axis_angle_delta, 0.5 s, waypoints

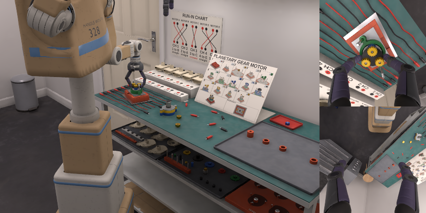R 385 -140 638, 0 0 -100, 0 100 0, 126, tips 0 -74 146, 0 74 147. L 101 604 87, 0 1 -100, -100 -5 0, 50, tips 0 33 147, 0 -33 147. Base. Camera 529 -1328 809, -14 91 -40, 99 14 -1

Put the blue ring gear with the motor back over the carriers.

left position: 0.1 -0.1 4.9; gripper: 8.4; thumb: 0.0 1.7 0.0; index: 0.0 -1.7 0.0
base: 0.0 0.0 0.0
